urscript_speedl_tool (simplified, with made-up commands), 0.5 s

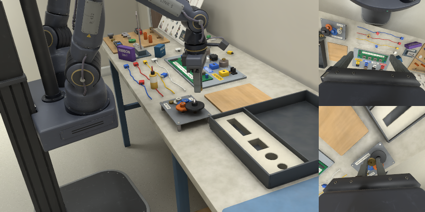R 77 501 1045, 0 100 0, -25 0 -97, 24. L -79 270 1341, 0 100 0, -47 0 88, 110. Camera 616, -5 47 88, 100 10 0

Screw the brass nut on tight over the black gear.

right: speedl(in_tool([-0.021, 0.039, 0.016, 0.00, 0.00, -0.09]), a=5)
right: rq_move(255)
left: speedl(in_tool([0.000, 0.000, 0.000, 0.00, 0.00, 0.00]), a=5)
left: rq_move(0)
